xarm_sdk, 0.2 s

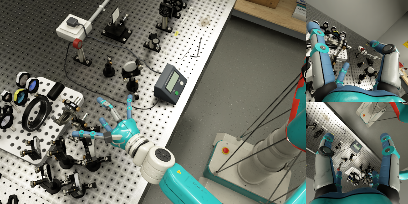R 419 -4 504, 0 0 -100, 0 100 0, 126, tips 0 -73 123, 72 0 123, 0 72 123, -72 0 123. L 635 425 270, 93 -34 -11, 5 -18 98, 72, tips 0 47 124, 93 0 111, 0 -39 123, -93 0 111. Camera 385 696 963, 18 -46 -87, -90 -43 4
right.set_servo_cartesian([419.3, -4.4, 504.4, 179.9, -0.1, 179.9])
right.set_gripper_position(850)
right.move_thumb(0.0, -72.5, 123.2)
right.move_index(72.4, 0.0, 123.3)
right.move_middle(0.0, 72.4, 123.3)
right.move_ring(-72.4, 0.0, 123.3)
left.set_servo_cartesian([635.3, 425.4, 269.7, 96.5, -8.7, 69.0])
left.set_gripper_position(486)
left.move_thumb(0.0, 46.9, 123.7)
left.move_index(93.4, 0.0, 111.1)
left.move_middle(0.0, -38.6, 123.5)
left.move_ring(-93.4, 0.0, 111.1)

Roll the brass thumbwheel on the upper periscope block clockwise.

right.set_servo_cartesian([419.3, -4.7, 504.5, 179.9, 0.0, 179.9])
left.set_servo_cartesian([638.1, 424.2, 263.6, 95.8, -7.9, 73.6])
left.set_gripper_position(365)
left.move_thumb(0.0, 38.9, 123.7)
left.move_index(96.0, 0.0, 108.6)
left.move_middle(0.0, -26.1, 123.5)
left.move_ring(-95.9, 0.0, 108.6)
